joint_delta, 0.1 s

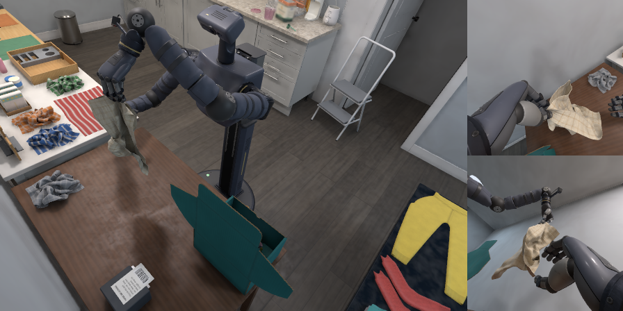R joints 20 30 -18 100 -31 42 86, 535 -90 305, 39 91 -13, 5 12 99, 41, tips 15 19 125, 21 75 125, 4 75 126, -13 76 122, -28 78 109. L joints 116 13 -64 70 71 -109 53, 568 54 553, -1 0 -100, -100 -4 1, 0, tips 15 -39 125, 21 -53 126, 3 -52 126, -13 -47 122, -27 -48 109. Torso joints 705. Base. Camera 868 768 1057, -55 -44 -71, -70 71 11

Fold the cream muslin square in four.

R510490489493495494497499t500500500i500500501m500500500r500500500l500500500 L500500500499500500499500t502473488i498517493m501508496r500500500l500499500
